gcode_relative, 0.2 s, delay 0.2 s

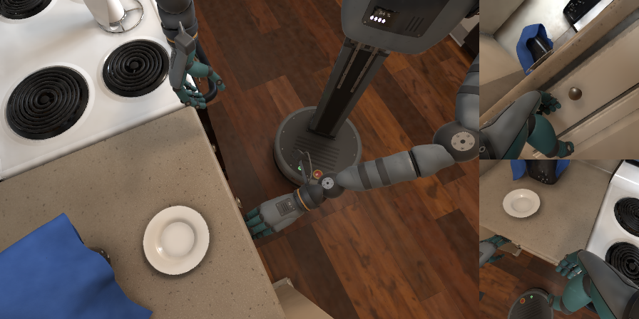R 349 -326 290, -14 56 -82, 62 -59 -51, 46, tips 15 16 125, 21 77 125, 4 77 126, -13 78 121, -28 80 109. L 542 -134 60, 30 -30 -90, -64 64 -43, 70, tips 15 -4 124, 21 -89 126, 4 -90 125, -13 -90 122, -27 -90 109. Camera 642 -108 845, -29 -17 -94, -37 93 -5

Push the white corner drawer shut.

T1 G91 G1 X0.0 Y0.0 Z0.0 A0.0 B0.0 C0.0 S46.0
T2 G91 G1 X1.3 Y-0.8 Z0.4 A0.0 B0.0 C0.0 S71.1
